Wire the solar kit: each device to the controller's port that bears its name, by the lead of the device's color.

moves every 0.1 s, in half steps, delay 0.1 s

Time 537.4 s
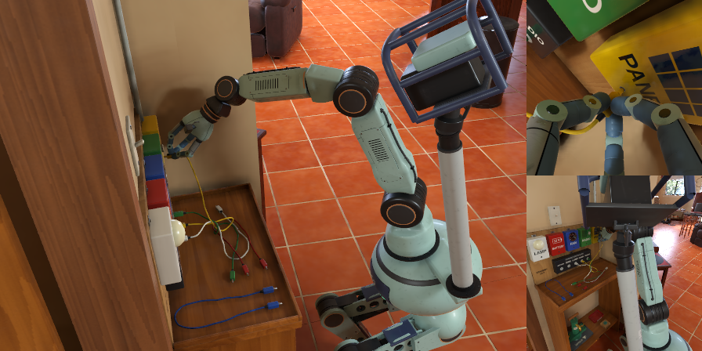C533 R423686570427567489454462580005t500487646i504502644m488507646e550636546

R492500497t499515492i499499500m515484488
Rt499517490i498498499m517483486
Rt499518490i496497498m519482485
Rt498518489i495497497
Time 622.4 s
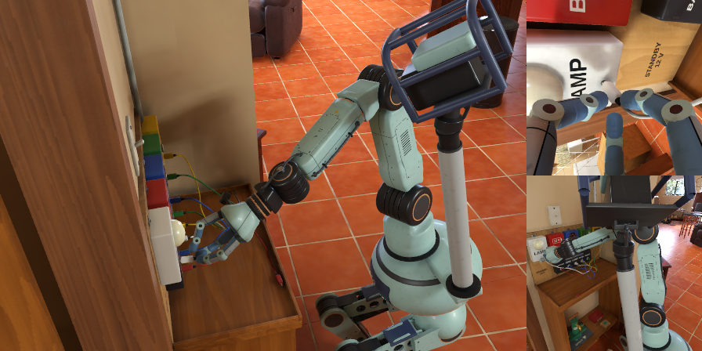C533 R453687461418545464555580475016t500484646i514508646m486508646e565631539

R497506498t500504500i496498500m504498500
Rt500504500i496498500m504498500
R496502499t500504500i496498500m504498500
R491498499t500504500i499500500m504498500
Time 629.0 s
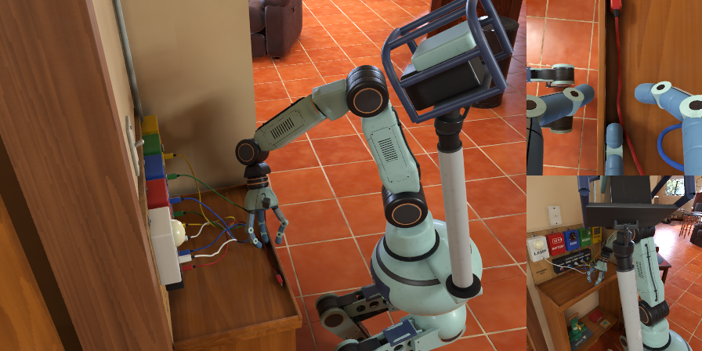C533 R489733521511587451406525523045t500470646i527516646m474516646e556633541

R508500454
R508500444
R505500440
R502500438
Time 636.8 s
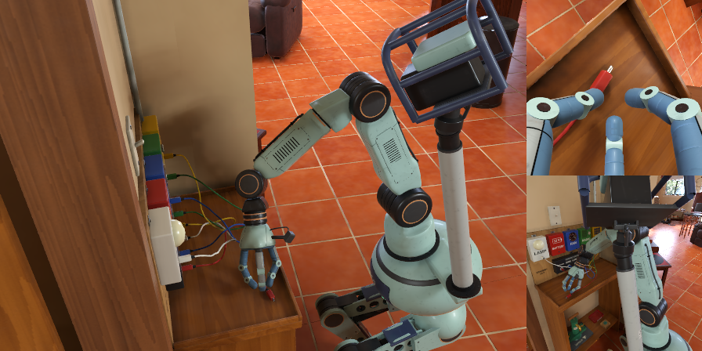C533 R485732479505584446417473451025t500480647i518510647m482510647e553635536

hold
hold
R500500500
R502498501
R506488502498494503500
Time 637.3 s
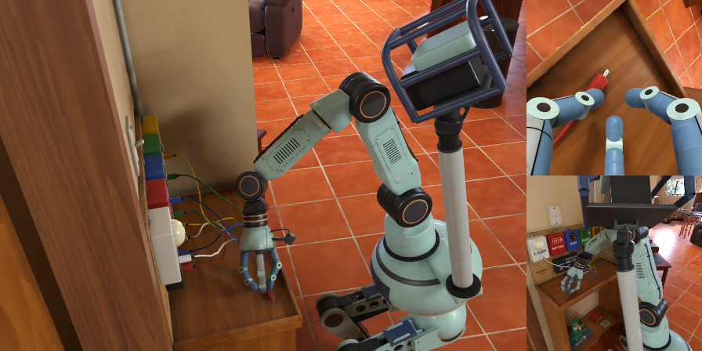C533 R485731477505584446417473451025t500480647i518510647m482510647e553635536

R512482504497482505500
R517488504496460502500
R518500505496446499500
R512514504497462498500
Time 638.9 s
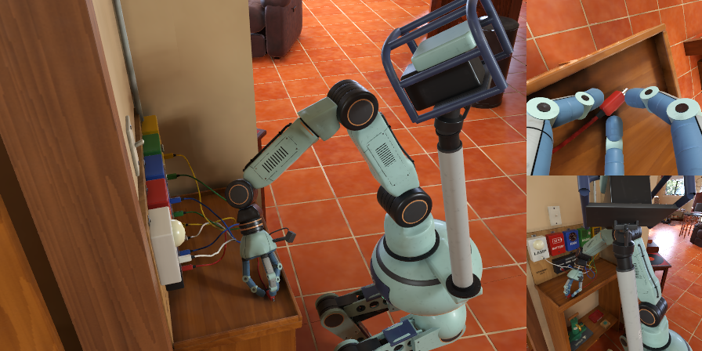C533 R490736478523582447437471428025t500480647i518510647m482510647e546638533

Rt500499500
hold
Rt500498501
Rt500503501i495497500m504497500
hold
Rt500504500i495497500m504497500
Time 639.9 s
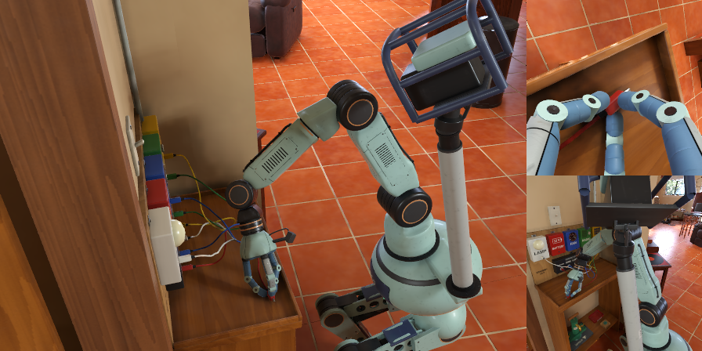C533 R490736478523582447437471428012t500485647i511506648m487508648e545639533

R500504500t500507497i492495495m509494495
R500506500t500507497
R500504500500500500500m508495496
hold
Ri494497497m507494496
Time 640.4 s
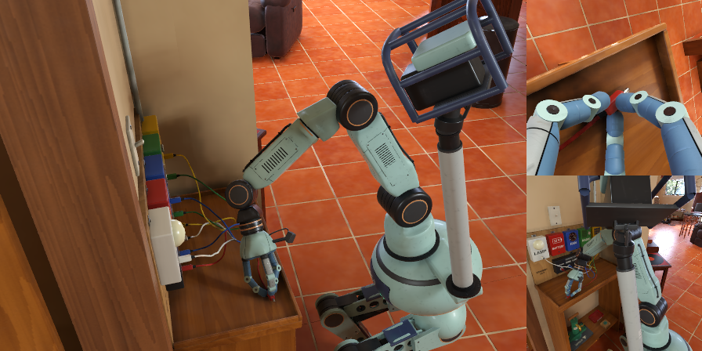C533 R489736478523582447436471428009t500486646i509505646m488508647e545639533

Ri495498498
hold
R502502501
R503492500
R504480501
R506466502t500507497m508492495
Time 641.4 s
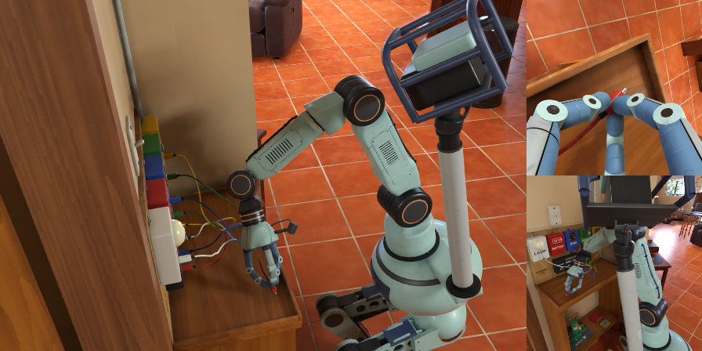C533 R491729478522582447436471428006t500487646i506504644m489508647e550636535

R500472500498500506500t500511495i496497498m512488492
R499442502495500514500t500512494i494496497m514487490
R500416503493500520500t500513493m515486489
R498402503493502524500
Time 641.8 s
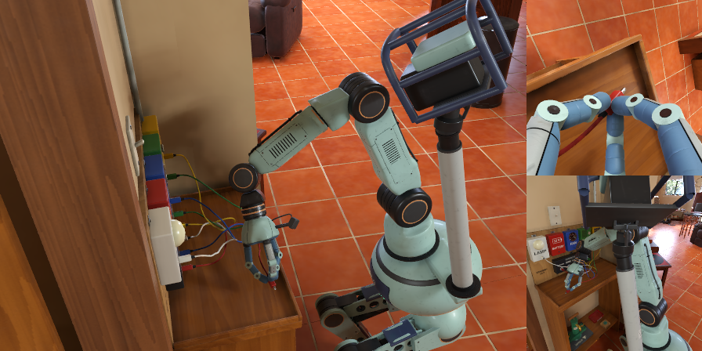C533 R491723478518582446438467429005t500487646i504503644m489508646e554634536

R494396505493504527500i497498498m515485489
R490394508495512528500
R486402510502536526500
R483412510507560522500
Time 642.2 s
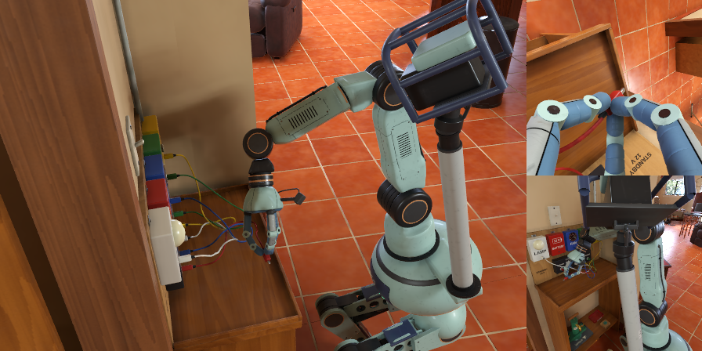C533 R489701480500581442443452433005t500487646i504502644m489508646e570629541

R479426512501572516500
R474442516493574510500t499515492i496497498m516483487
R463460521487574505500t499514492i499499499m514484488
R458474522482572502500t499515491i497498498m516482486
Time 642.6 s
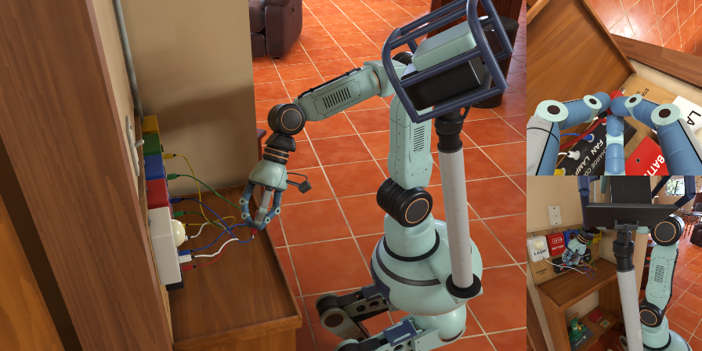C533 R484684483464580452423445466005t500487646i504502644m489508646e585628549

R453488521478570499500t499515492i498499499m516483487
R450496519477566498500t499516491i496498498m517481485
R445504515473564496500t499518490i494497497m519480483
R443506511472562498500t499519489i494496496m520480482
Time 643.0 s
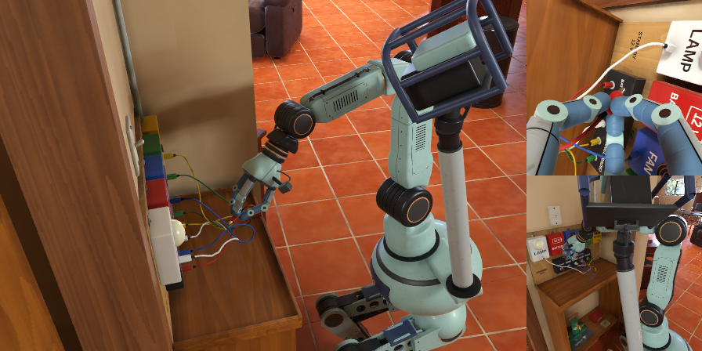C533 R473681488442574465419444517004t500487646i504502644m489507646e586628550

R439512506470560498500t499518490i494497497m519480483
R434514503468556500500t499518489i495497497
R429518496471550499500t499518489
R430520492474542502500t499518490i496498498
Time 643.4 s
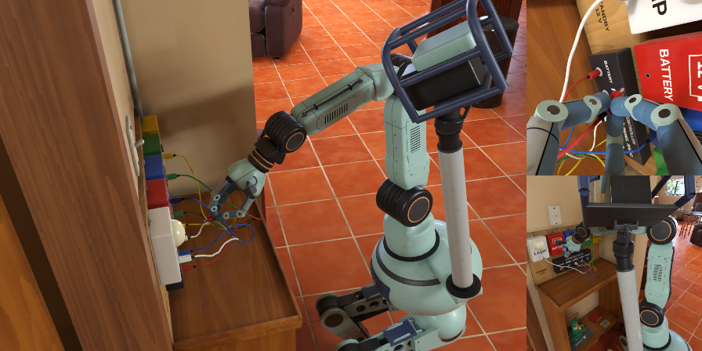C533 R459683490431569477435455561004t500487646i504502644m489507646e577628546

R438518491484526501500t499518490m519479483
R456514493494512501500t499518490
R476508495t499516491i498499499m516481486
Rt499513493i500499500m514484489
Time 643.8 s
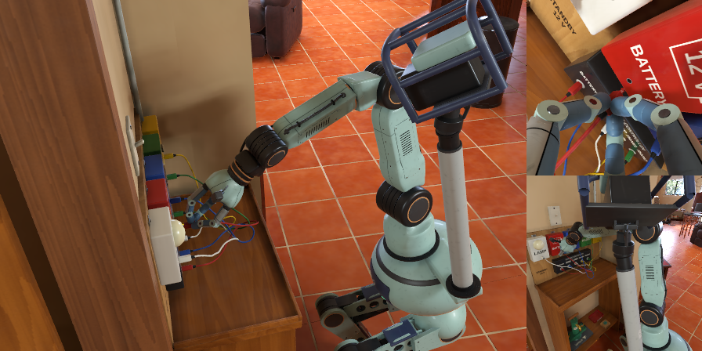C533 R446686488427566484449463578004t500487646i504502644m489507646e567630540

Rt499513493
Rt499514492m515483487
Rt499515492i499500500
R497502500499500504500t499515492
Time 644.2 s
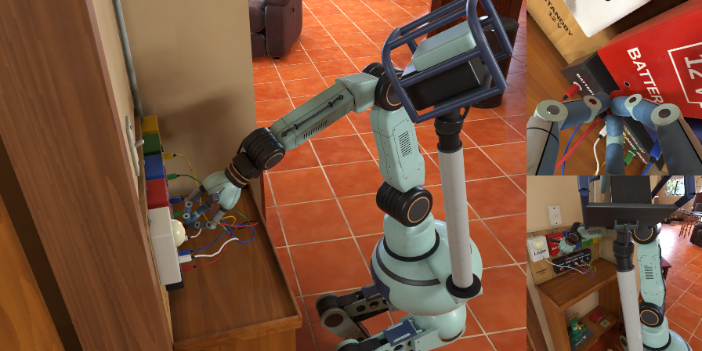C533 R445687488427566484450463578004t500487646i504502644m489507646e566630540

R494504501498500510500t499515492
R493504500t499515492
R492500497t499515492
R492500497t499515492
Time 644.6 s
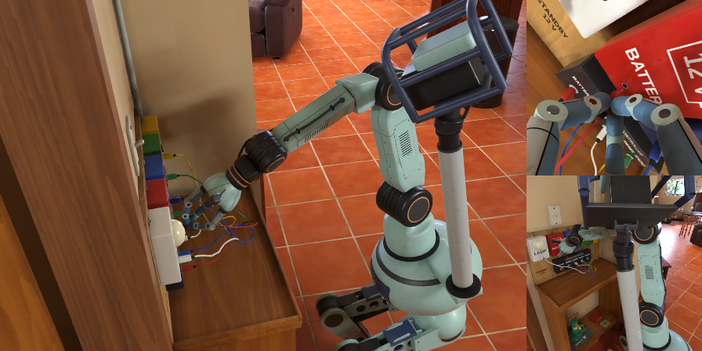C533 R444687488424562484452461578005t500487646i504503644m489507646e566630540

R492500497t499515492
R491500499t499515492
R491500499t499516491i498498499m517482486
Rt499517490i497498498m519481484
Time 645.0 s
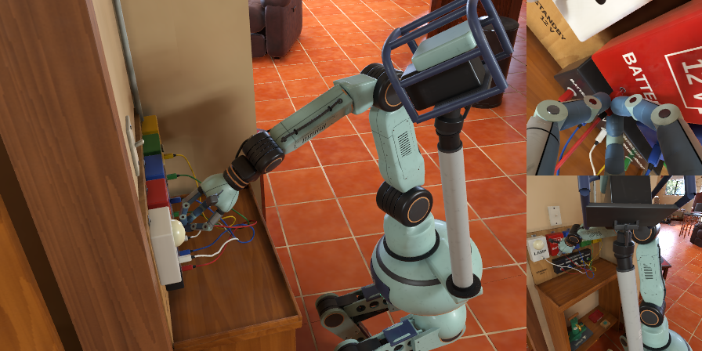C533 R443687488424563484452461579005t500487646i504503644m489507646e565631539

Rt498518490i495497497m520480483
Rt498518489m519480483
Rt498518489i496497497
Rt498522486i493495495m524478478
R493504500t498525484i490494493m527477475
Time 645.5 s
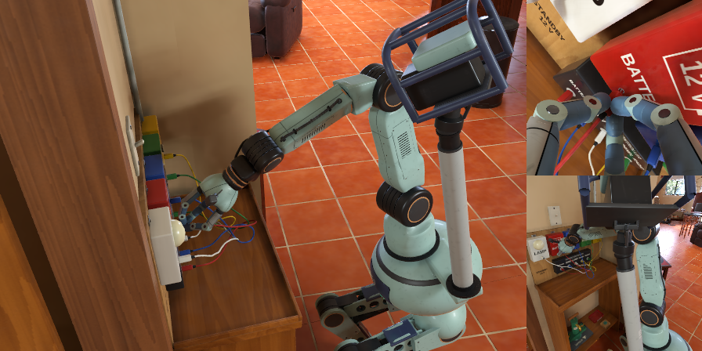C533 R443687487424563484452461578004t500487646i504502644m489507646e565631539

R491504499t498524484m527476474
R490506498t498523485m526477476
R488508496t498523485i490494494
R487508498t498523485i491494494
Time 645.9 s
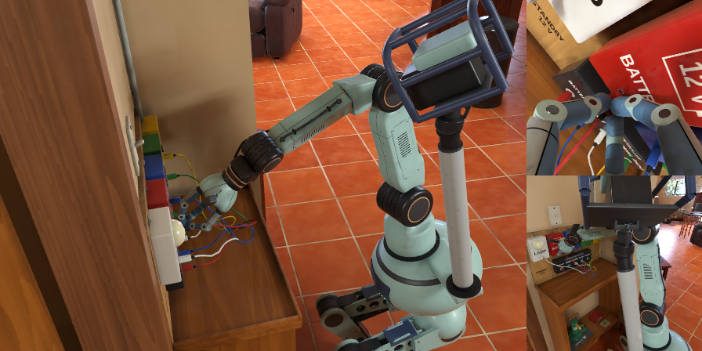C533 R442687487424562484452461578004t500488645i504502644m489507646e564631539

R485510497t498523485m526476475
Rt498523485i492495495
R488508496t499518489i494496496m522484483
R494504498t500507497i498499499m508493496
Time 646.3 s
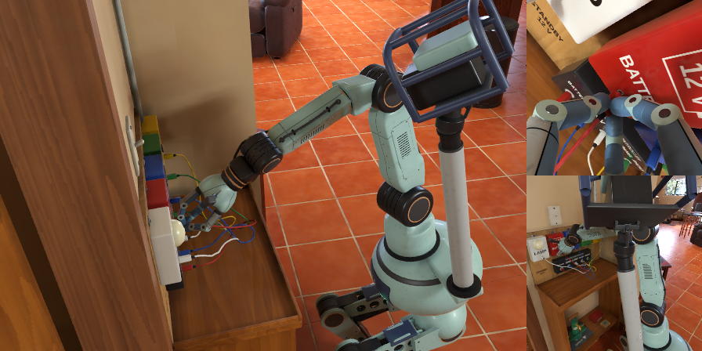C533 R442687487424562484452461579004t500487645i504502643m489507646e564631539

R502500501t500499500i501500500m499500500
R503500502t500498500i502501500m498501500
R504500501
R512502504499502509500
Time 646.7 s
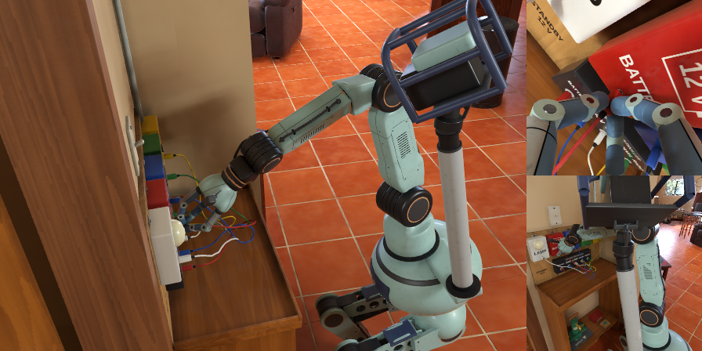C533 R442687487424562484452461579008t500485646i505503643m487509646e564631539

R518502505496502519500
R523500506495500521500
R520502502496498519500i503502501m500499500
R513502499496498512500i506504501
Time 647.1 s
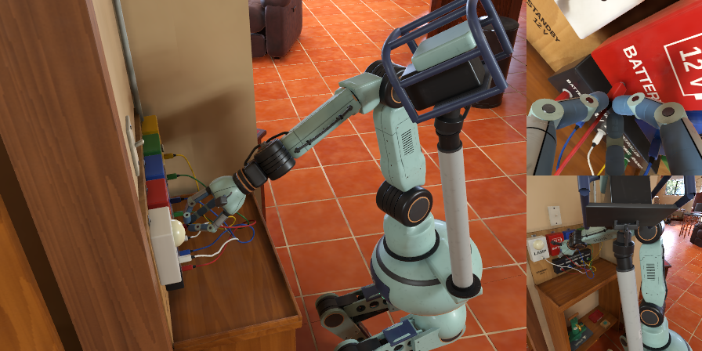C533 R446687489416552483457458580009t500485645i506503644m487509646e569630542

Rt500499501i506504502m499500500
Ri505503502
hold
Rt500504500i498499501m503498500
R499502502
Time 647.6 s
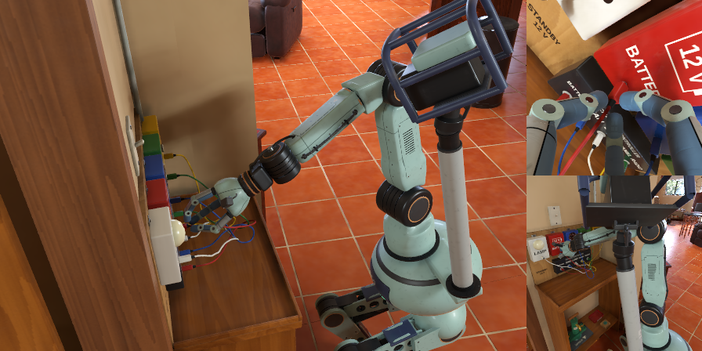C533 R447687488415549482458457580015t500484646i513508646m486508646e571629543

R497504500t500505500i496498500m503498500
R496504499t500504500i496497500m504498500
R494502501t500504500i496497500m503498500
R493500500t500504500i496497500m504498500
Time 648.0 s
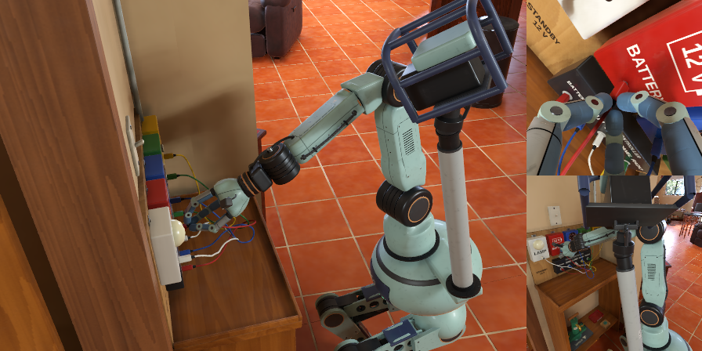C533 R446688488415549482458457580006t500490646i509506647m490506646e570629542

R490498498t500499500i495497500m504498500
R488496496t500499500i495497500m500500499
R489496495i494497499m499500499
R486496495t500506498i493497496m507496497
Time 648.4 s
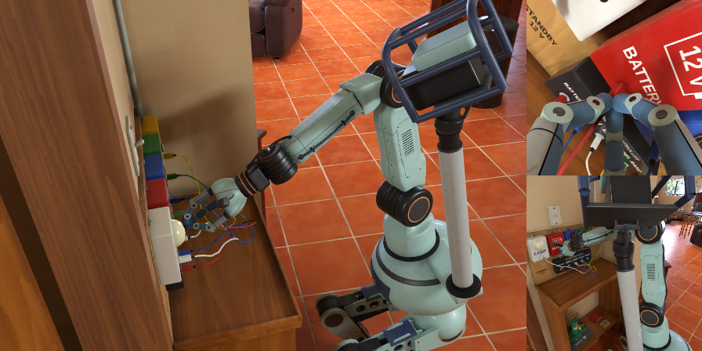C533 R445687488415549482458457580002t500489647i505503648m491505647e569629542

R483498496t500507497i493496495m510495496
hold
hold
R498502499
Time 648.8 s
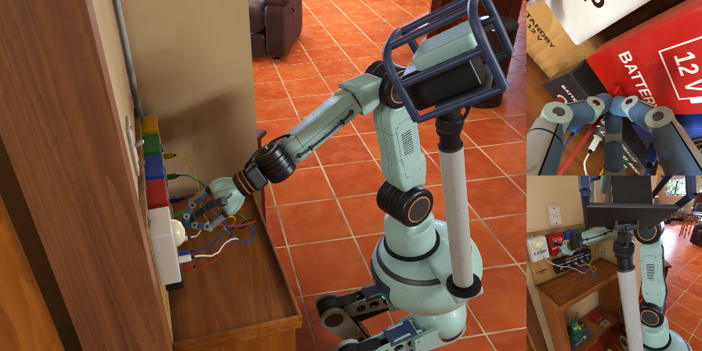C533 R444686488415549482458457580000t500490647i502501646m490505647e568630541

R504502501t500504498i498499498m507497496
R510502502t500496499i507504500m499501498
R518498503t500496500i509505501m498502500
R534488507501502498500t500484500i518511501m487508500
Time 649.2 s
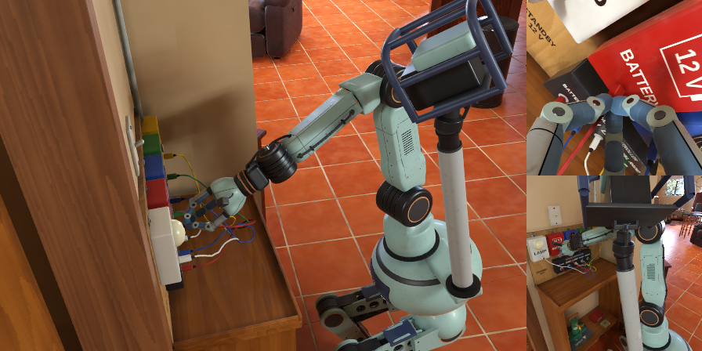C533 R445686488415549482458457580001t500490646i504502646m491505646e570629542

R552476512503504495500t500477501i524514501m479512501
R572464519506506487500t500481500i519511500m482510500
R585458521508508474500
R590456522509508460500
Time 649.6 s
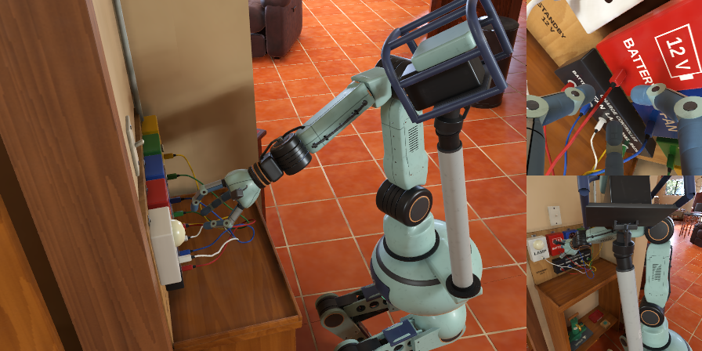C533 R456682491416553485459457580046t500468647i526515647m474515647e578628548

R587456519510504448500
R582456516509498445500
R570462512506494450500
R556468510501492467500
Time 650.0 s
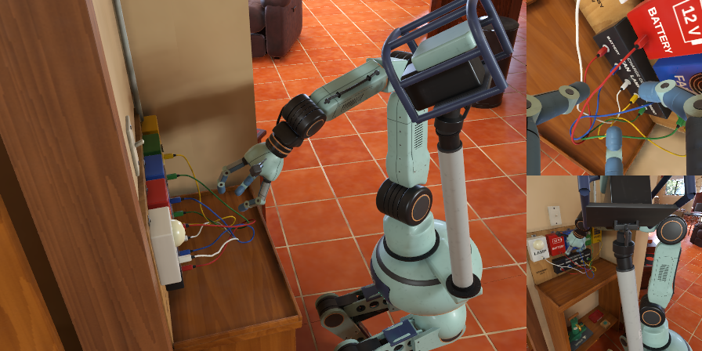C533 R473674495434575491450465579054t500465647i531517646m469518647e583628553

R540478509500494483500
R523488506
hold
R500500500500500500500
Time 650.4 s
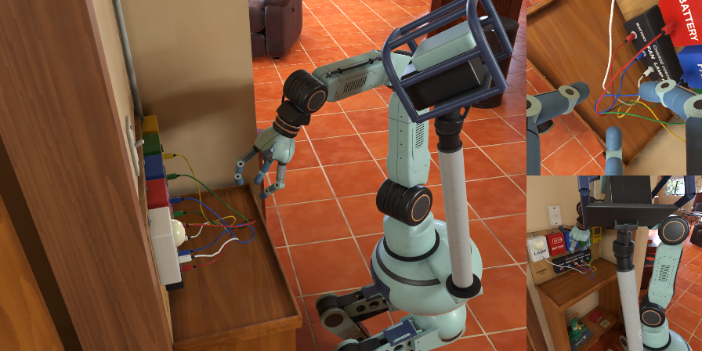C533 R485668497451587489440475576055t500465647i531518646m469518647e584628554

hold
hold
hold
hold
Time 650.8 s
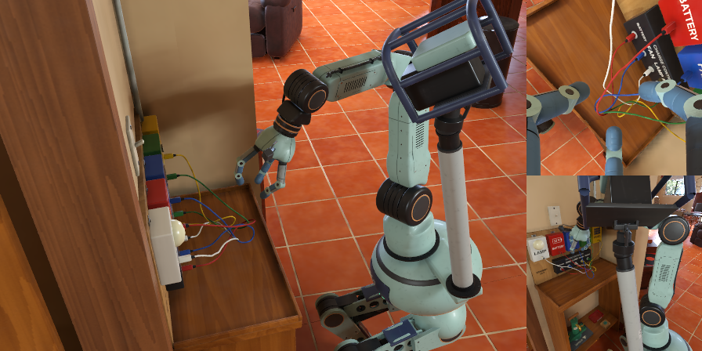C533 R485668497451587489440475576055t500465647i531518646m469518647e585628554

hold
hold
hold
hold
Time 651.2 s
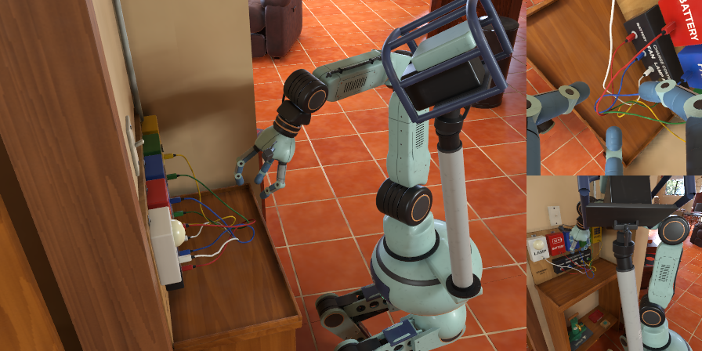C533 R485668497451587489440475576055t500465646i531518646m469518647e585628554

hold
hold
hold
hold
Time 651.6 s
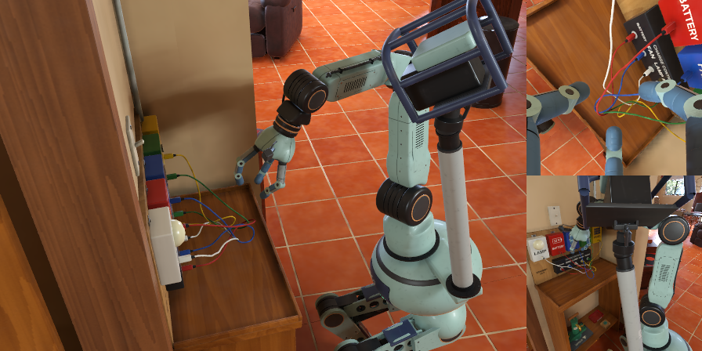C533 R485668497451587489440475576055t500465646i531518646m469518647e585628554

done
